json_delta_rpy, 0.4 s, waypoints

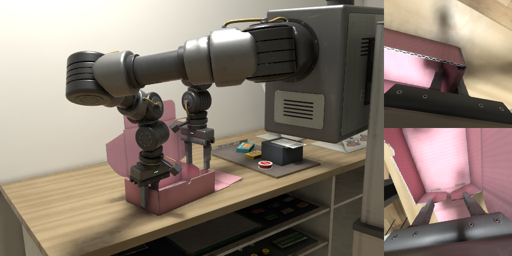R 495 18 83, 0 0 -100, 100 0 0, 70. L 476 246 27, 18 -1 -98, 0 100 -1, 22. Base. Camera -382 915 492, 69 -69 -23, -71 -70 -3

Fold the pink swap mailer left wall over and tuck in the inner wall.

{"right": {"position": {"x": 1.7, "y": 0.7, "z": -5.4}, "rotation": {"roll": -0.1, "pitch": 0.1, "yaw": 0.1}, "grip": 0.64}, "left": {"position": {"x": -0.3, "y": 2.2, "z": -17.8}, "rotation": {"roll": 0.7, "pitch": 0.1, "yaw": 0.0}, "grip": 0.06}, "base": {"forward": 0.0, "left": 0.0, "turn_left": -0.1}}
